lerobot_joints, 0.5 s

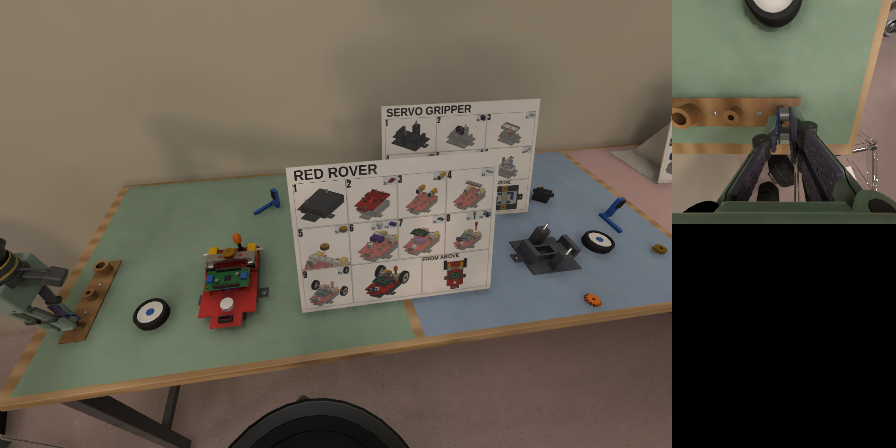R joints -95 101 96 84 78 84 103, 575 468 52, 2 0 -100, -100 1 -2, 12. Torso joints 621. Base. Head -8 45. Camera 237 -11 573, 70 -10 -71, -14 -99 0
{"j1.pos": -95.4, "j2.pos": 100.8, "j3.pos": 96.3, "j4.pos": 84.1, "j5.pos": 78.4, "j6.pos": 83.9, "j7.pos": 102.8, "grip.pos": 10, "t1.pos": 620.7, "forward.pos": 0.0, "left.pos": 0.0, "turn_left.pos": 0.0, "pan.pos": -8.0, "tilt.pos": 44.9}

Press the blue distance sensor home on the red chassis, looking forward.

{"j1.pos": -95.5, "j2.pos": 102.6, "j3.pos": 94.7, "j4.pos": 83.5, "j5.pos": 76.7, "j6.pos": 85.9, "j7.pos": 103.2, "grip.pos": 0, "t1.pos": 620.6, "forward.pos": 0.1, "left.pos": 0.1, "turn_left.pos": 0.0, "pan.pos": -8.0, "tilt.pos": 44.9}
